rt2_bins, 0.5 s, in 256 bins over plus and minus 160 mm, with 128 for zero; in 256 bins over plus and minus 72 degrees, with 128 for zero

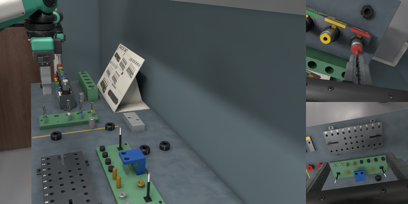R 461 -424 334, 0 0 -100, 0 100 0, 110. L 577 512 201, 0 0 -100, -17 99 0, 5. Base. Camera 436 -1146 568, 39 84 -38, 91 -40 6

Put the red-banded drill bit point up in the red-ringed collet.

0 128 128 128 128 128 128 0 128 128 119 128 128 128 255 128 128 128
